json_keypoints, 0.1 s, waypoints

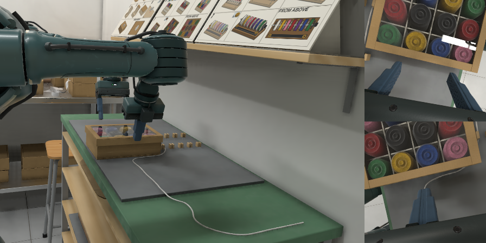R 451 115 89, -1 34 -94, 100 0 -1, 0. L 441 335 100, -1 -34 -94, -100 -2 1, 80. Base. Camera 106 -809 369, 46 86 -22, 89 -45 9
{"right": {"points": [451.6, 74.0, 202.2, 440.6, 114.7, 89.4, 460.6, 114.6, 89.2]}, "left": {"points": [442.1, 376.0, 212.7, 391.0, 334.1, 100.6, 491.3, 335.7, 99.2]}, "base": [0.0, 0.0, 0.000]}

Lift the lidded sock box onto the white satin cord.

{"right": {"points": [451.8, 80.7, 203.0, 439.1, 121.9, 90.4, 463.3, 121.7, 90.2]}, "left": {"points": [442.2, 380.5, 207.3, 391.0, 340.8, 94.5, 491.4, 341.6, 93.3]}, "base": [0.1, -0.1, 0.000]}
